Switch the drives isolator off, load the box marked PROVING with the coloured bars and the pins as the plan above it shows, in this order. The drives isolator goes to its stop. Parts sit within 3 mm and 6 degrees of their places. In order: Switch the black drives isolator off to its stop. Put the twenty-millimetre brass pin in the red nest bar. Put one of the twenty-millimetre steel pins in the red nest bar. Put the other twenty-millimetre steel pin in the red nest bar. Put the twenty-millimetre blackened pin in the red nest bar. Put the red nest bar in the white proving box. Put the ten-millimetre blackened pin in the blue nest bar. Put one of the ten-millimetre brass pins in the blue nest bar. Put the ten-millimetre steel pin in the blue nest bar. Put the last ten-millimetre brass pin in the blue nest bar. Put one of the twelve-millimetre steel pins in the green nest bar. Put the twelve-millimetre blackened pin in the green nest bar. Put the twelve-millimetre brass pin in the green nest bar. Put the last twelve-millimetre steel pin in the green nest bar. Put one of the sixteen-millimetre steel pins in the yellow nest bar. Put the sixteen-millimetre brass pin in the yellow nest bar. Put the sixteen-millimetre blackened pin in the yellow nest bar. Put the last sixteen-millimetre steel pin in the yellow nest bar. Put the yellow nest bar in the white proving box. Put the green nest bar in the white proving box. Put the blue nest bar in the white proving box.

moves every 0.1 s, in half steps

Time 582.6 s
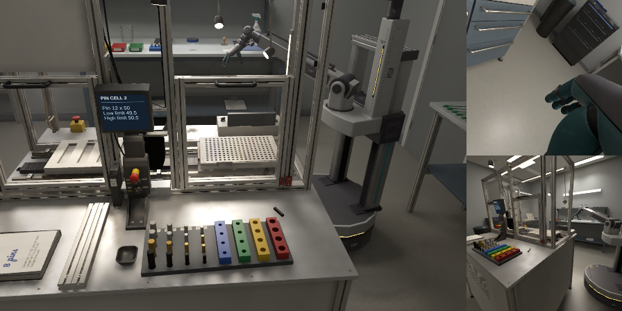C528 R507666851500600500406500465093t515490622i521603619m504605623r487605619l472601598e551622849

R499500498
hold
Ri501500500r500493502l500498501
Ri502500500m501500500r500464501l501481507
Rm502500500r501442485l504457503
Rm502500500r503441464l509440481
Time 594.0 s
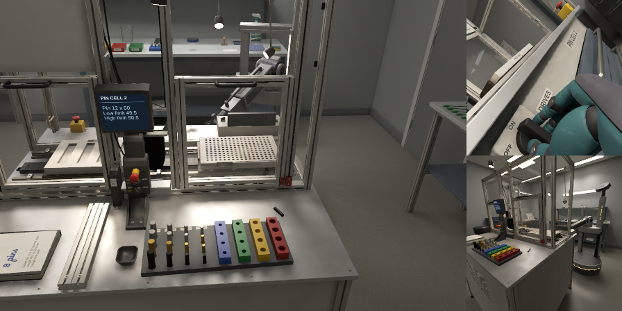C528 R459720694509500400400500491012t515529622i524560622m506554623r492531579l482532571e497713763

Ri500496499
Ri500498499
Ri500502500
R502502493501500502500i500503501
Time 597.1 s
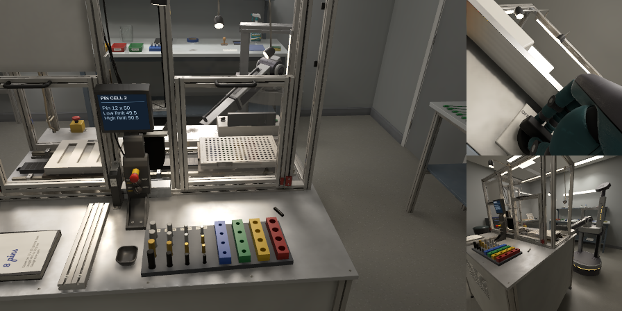C528 R460719694508500400512401501011t515531621i524558622m506556622r492528566l483531558e466734758

R498502520t499494500i500507501m500510500r500500503l500500504
R495500542t499491501i500510501m500514500l500500505
R493496562502502499500t500491500i500512500m500514500r499502506l500500508
R492492570504506499500t500492500i500512500m500512500r499502506l500500504
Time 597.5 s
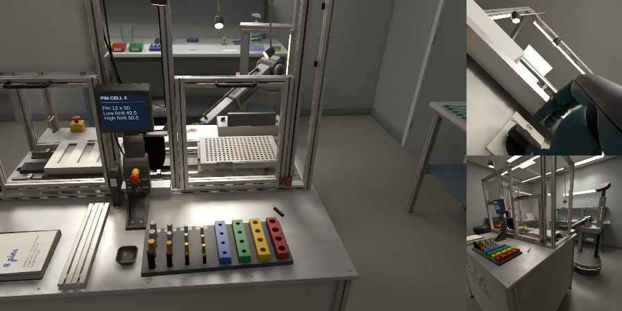C528 R459718705507501400512401500034t515522621i524570623m506571622r492529572l483531564e466733765

R490478554507518497500t500496500i500507499
R488464527513528494500r500501503l500501502
R489458512516532495500i500501500r500502503l500501506
R489460509519532495500r500501503
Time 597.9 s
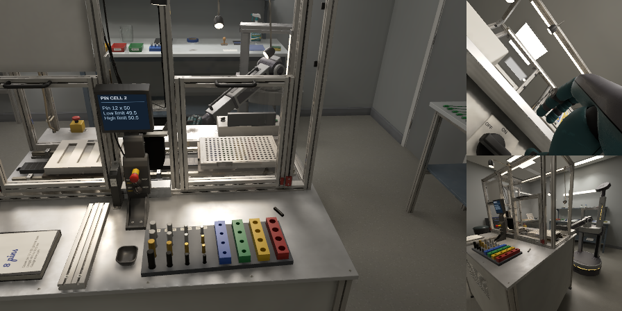C528 R456711711487511401507401488042t515519622i524576623m506576623r491531577l482532568e474723776

R488460504521532494500l500501502
R490460500522532495500l500501502
R489460496523530497500
R489462496524530498500
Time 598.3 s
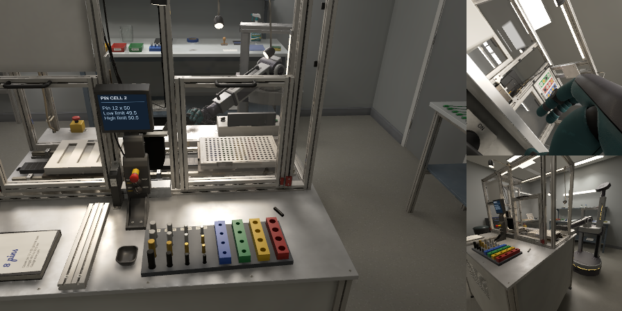C528 R453703712466528410499404471042t515519622i524576623m506576623r491531579l482532570e483708780

R489462496523530500500
R488460497522532498500
R486462496523532497500
R488464494523530497500
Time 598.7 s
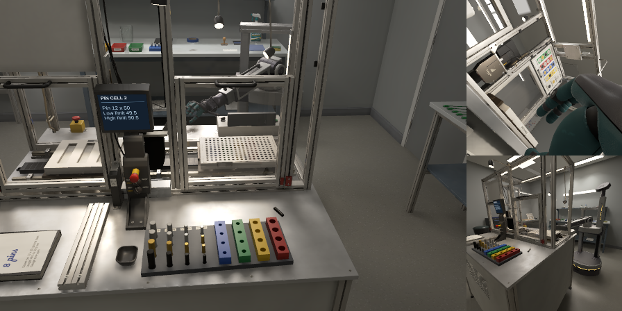C528 R449695712448543426489411456042t515519622i524576623m506576623r491531579l482532570e492693779

R491470495522526498500
R493478495519520498500
R498490494512512498500
R500496497
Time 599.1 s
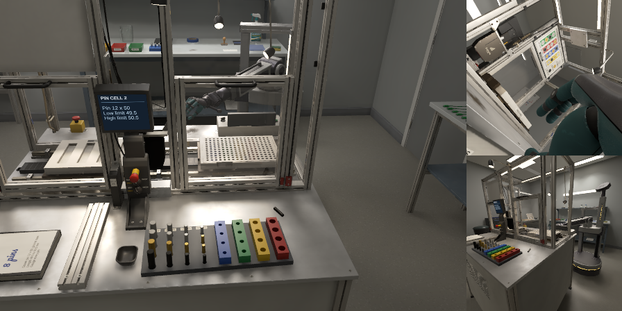C528 R448692712441551438481416449042t515519622i524576623m506576623r491531579l482532570e497684776

hold
R499500498
hold
R500494497e500494500
R500482497e500482500
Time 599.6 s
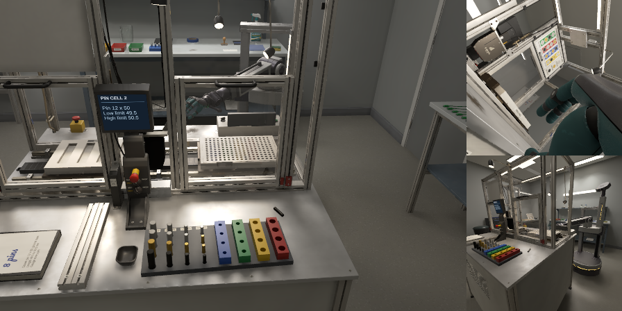C528 R447691712441551438481416449042t515519622i524576623m506576623r491531579l482532570e497683776

R500470497e500470500
R499460498e500460500
R500450500e500450500
R502448499e501450502
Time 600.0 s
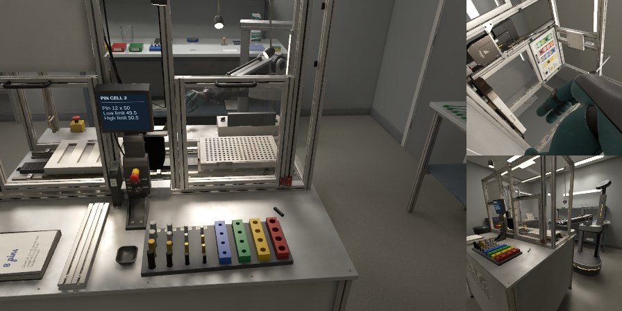C528 R447681712441551438481416449042t515519622i524576623m506576623r491531579l482532570e497674776

R500454497e500456500
R500462497e500462500
R499464498e500462500
R499458498e500456500
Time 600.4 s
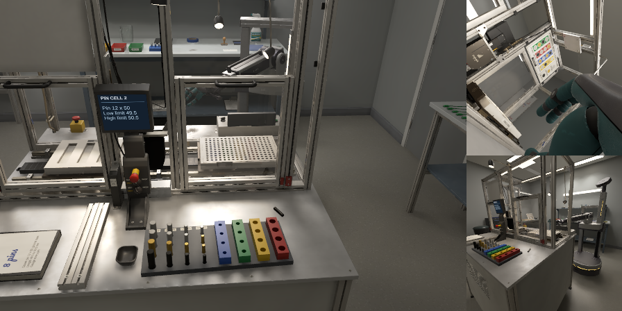C528 R447672712441551438481416449042t515519622i524576623m506576623r491531579l482532570e497665776

R500454497e500452500
R502456499e500454500
R502454499e500454500
R499464498e500462500
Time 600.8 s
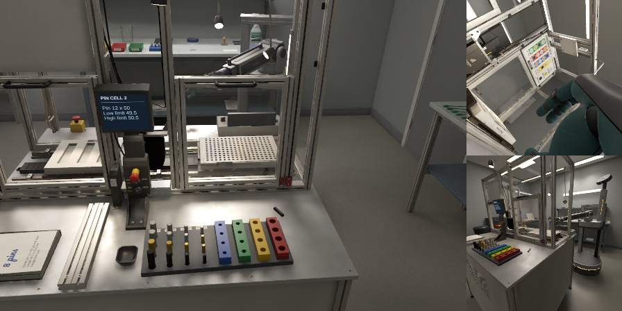C528 R447662712441551438481416449042t515519622i524576623m506576623r491531579l482532570e497655776

R499462498e500462500
R500460497e500460500
R500462497e500460500
R500470497e500466500
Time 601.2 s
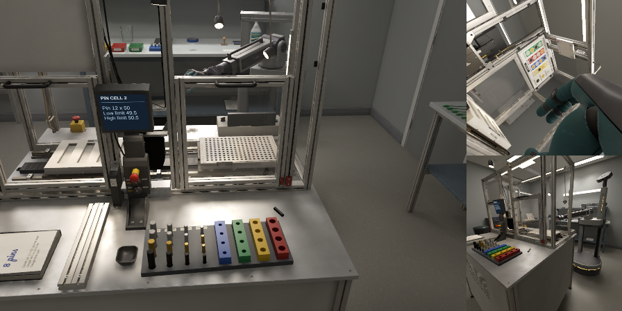C528 R447654712441551438481416449042t515519622i524576623m506576623r491531579l482532570e497647776

R499480498e500478500
hold
hold
hold
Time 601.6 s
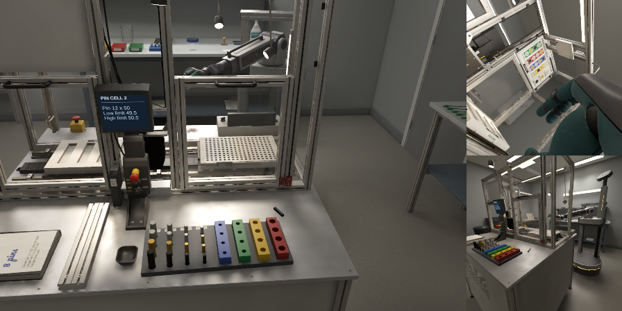C528 R447652712441551438481416449042t515519622i524576623m506576623r491531579l482532570e497644776

hold
R499500498502502499500
R487502506506508495500t500503500i500496500m500497500
R474504513514514492500t500504500i500495500m500496500
R468506518521518488500t500504500i500494500m500496500
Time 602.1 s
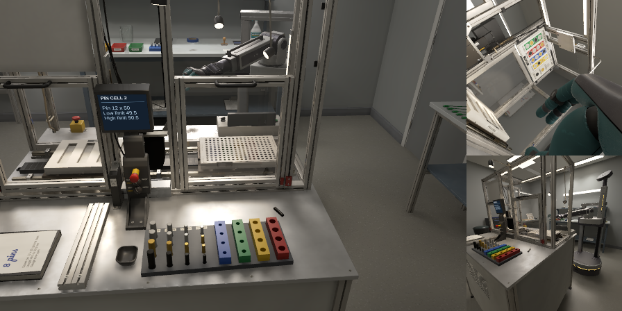C528 R445653713440555442477418447039t515520622i524574623m506575622r491531579l482532570e496642776

R468510521525520483500t500504500i500495500m500496500
R475512523526518482500t500503500m500496500
R483514521528514480500t500503500i500498500m500496500
R495514519528506477500t500501500i500498500m501500500r500500499
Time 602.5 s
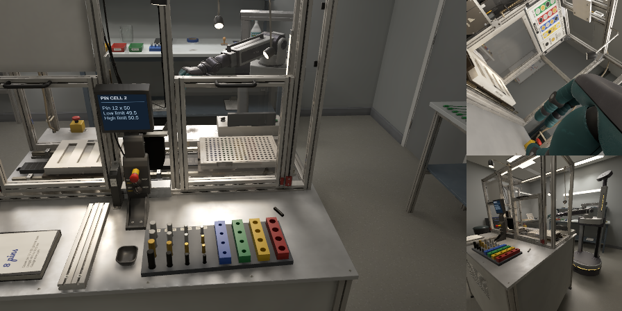C528 R439656719442573464458435437028t515525622i524568623m506569622r491531579l482532570e495634775

R505516516528502475500t501510498i499494499m500496499r500500497l500500499
R516514513528498475500t500501500i500500499m500499500r500500499l500500501
R525512508528494475500t500504499i500499500m500498500r500500499l500500501
R532510508527490476500t500497501i501503501m500501501r500500501
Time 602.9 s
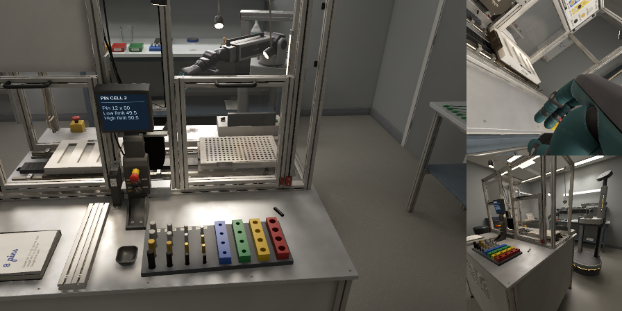C528 R443660723458589480449459425022t515529621i523566622m506567622r491531578l482532570e493626774

R538506506524484476500
R544502503521480475500t500498501
R547498501520478474500r500500499
R548492500517476476500
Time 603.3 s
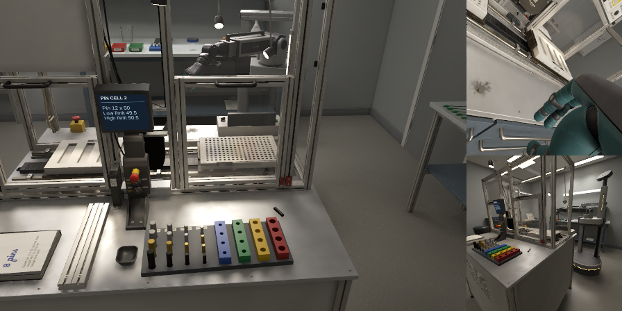C528 R453661725477597491454481413025t515527622i524567623m506568623r491531579l482532570e492618773

R551490500515474477500
R554486500514472479500
R552482502512470480500
R545482502511474481500
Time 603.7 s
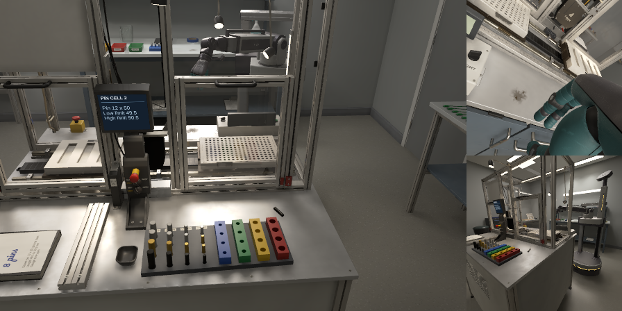C528 R465658726493600498472496404025t515527622i524567623m506568623r491531578l482532570e491612771

R537484501507478484500
R523490500502486490500
hold
hold
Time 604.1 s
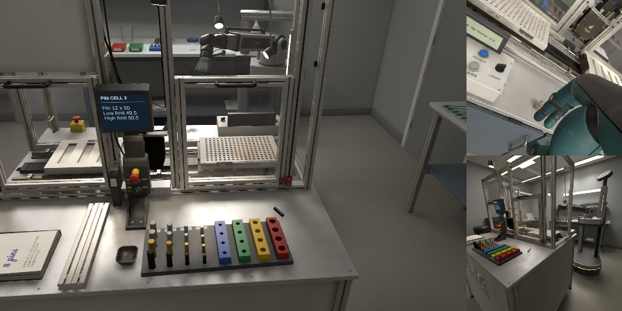C528 R471656726501600500482500402025t515527622i524567623m506568623r491531578l482532570e490609771

R497500497
hold
hold
B501501501
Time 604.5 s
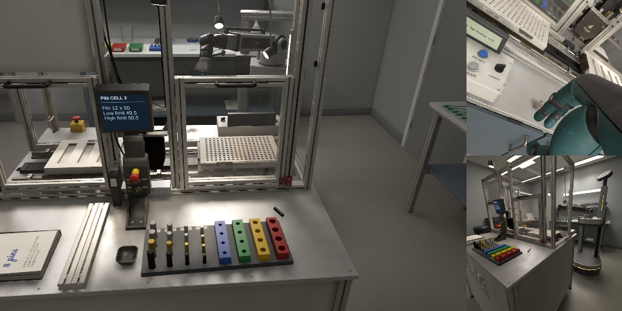C528 R471656726501600500482500402025t515527622i524567623m506568623r491531578l482532570e489609771

B503507505
B506517511
B509527516
R507500497501500502500 B513535521
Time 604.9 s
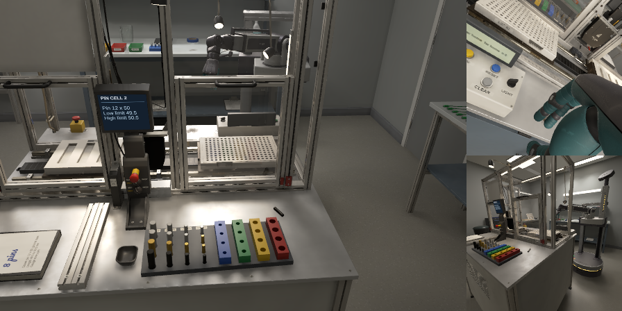C528 R481656720501600500485500401025t515527622i524567623m506568623r491531578l482532570e499609765

B516542526
B518549531
B519556534
B521560537
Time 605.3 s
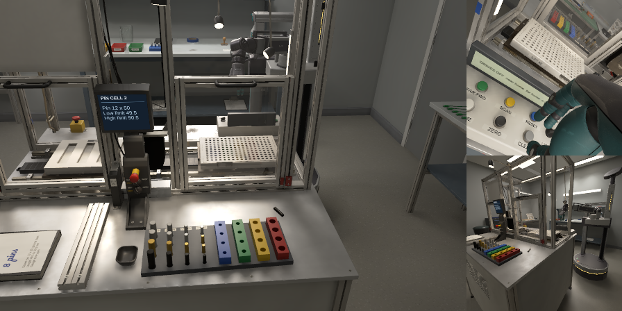C528 R514656704501600501494501400025t515527622i524567623m506568623r491531578l482532570e528609751

B522563539
R500500497 B522564540
B522565539
B522563538
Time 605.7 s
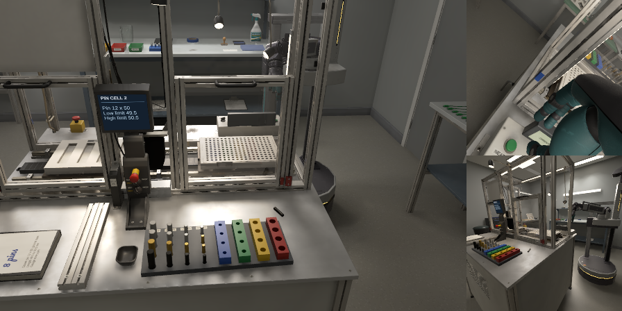C528 R566656686501600501507501400025t515527622i524567623m506568623r491531578l482532570e568609736

B521560537
B519555535
B517550531
B515543526
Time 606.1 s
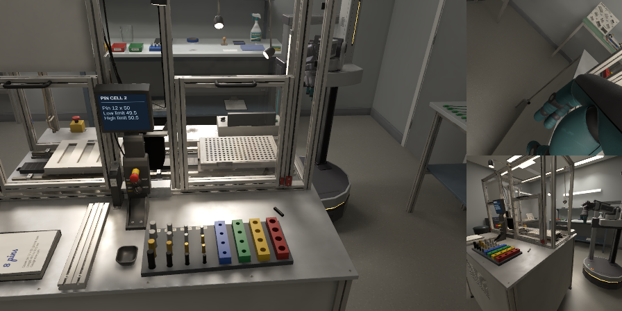C528 R606656678500600501517501401025t515527622i524567623m506568623r491531578l482532570e605609727

B513535521
B510526516
B506517511
hold
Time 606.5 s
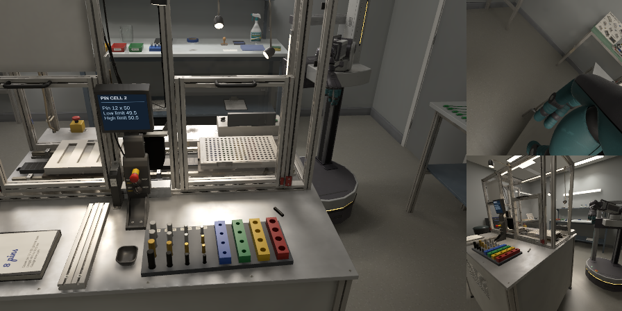C528 R624656675500600501521501402025t515527622i524567623m506568623r491531578l482532570e623609723

hold
hold
hold
hold
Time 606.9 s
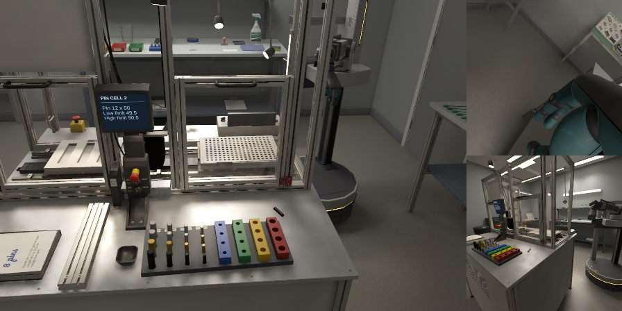C528 R623656675501600501521501402025t515527622i524567623m506568623r491531578l482532570e624609724

hold
B503500499
B508501498
B512502498
